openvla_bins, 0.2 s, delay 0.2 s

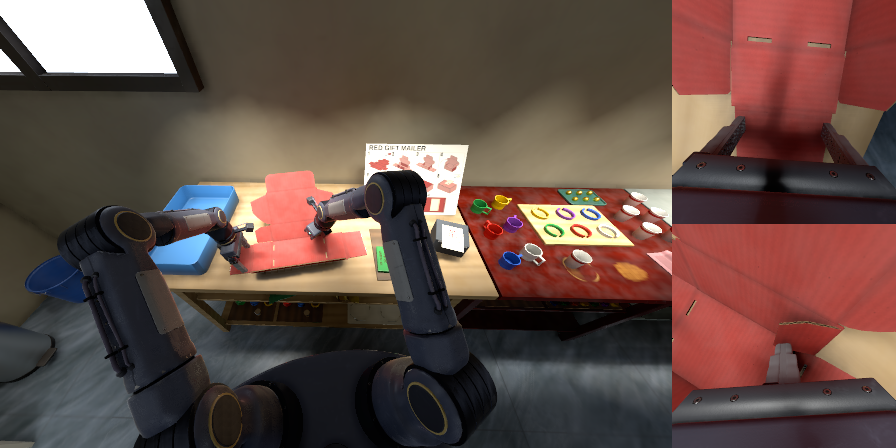R -87 41 903, -32 38 87, 72 -51 48, 0. L -346 127 855, 17 63 76, 16 74 -65, 100. Base. Head -9 49. Camera 742, 0 -66 -75

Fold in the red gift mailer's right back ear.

146 129 112 129 125 105 1 128 128 128 128 128 128 232 128 128 128 128 128
